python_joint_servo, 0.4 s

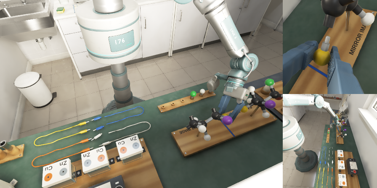R joints -29 89 48 -55 56 -23, 728 188 90, 35 -58 -73, -93 -10 -36, 25. Torso joints 408. Base. Camera 914 -285 683, -61 31 -73, 49 87 -4
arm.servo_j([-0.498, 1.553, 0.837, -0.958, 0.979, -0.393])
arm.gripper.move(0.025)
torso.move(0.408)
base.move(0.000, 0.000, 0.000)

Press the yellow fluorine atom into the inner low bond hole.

arm.servo_j([-0.501, 1.563, 0.826, -0.996, 1.007, -0.378])
arm.gripper.move(0.000)
